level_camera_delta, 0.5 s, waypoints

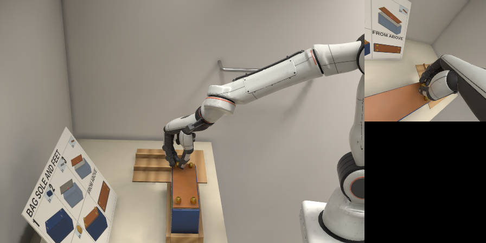R 15 722 1156, -1 100 1, -73 -1 69, 10, tips 21 51 177, 34 82 179, 9 83 178, -14 57 94, -30 55 85. Base. Camera 862, 2 45 89, 100 -4 0

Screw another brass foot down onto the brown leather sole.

R497502500499578501490t503526489i497484495m499485494r500500493l501501493 B500500500
